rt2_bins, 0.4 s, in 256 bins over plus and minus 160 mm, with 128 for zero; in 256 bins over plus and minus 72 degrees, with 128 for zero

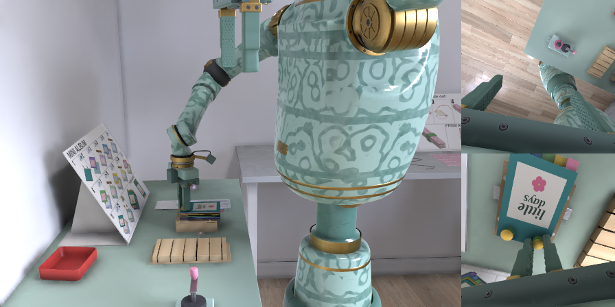R 340 -283 853, 1 0 -100, -31 95 0, 17. L 333 318 1292, 0 0 -100, 0 -100 0, 110. Base. Camera 495 935 1321, -23 -94 -25, -97 24 -1

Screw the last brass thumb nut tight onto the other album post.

0 128 129 128 129 128 43 255 128 128 128 128 128 128 0 128 128 128
